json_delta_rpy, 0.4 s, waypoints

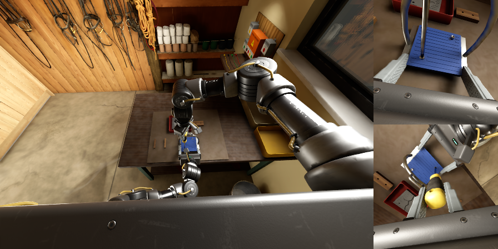R 472 -5 208, 0 0 -100, -87 50 0, 32. L 457 -33 34, 82 0 -57, 0 -100 0, 101. Base. Head -2 55. Camera 121 -3 817, 57 -2 -82, -4 -100 0

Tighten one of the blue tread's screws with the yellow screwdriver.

{"right": {"position": {"x": 0.7, "y": -0.4, "z": 6.8}, "rotation": {"roll": 0.2, "pitch": 0.2, "yaw": -28.2}, "grip": 0.00}, "left": {"position": {"x": 0.6, "y": -0.2, "z": 0.0}, "rotation": {"roll": 0.0, "pitch": -0.2, "yaw": 0.0}, "grip": 0.83}}
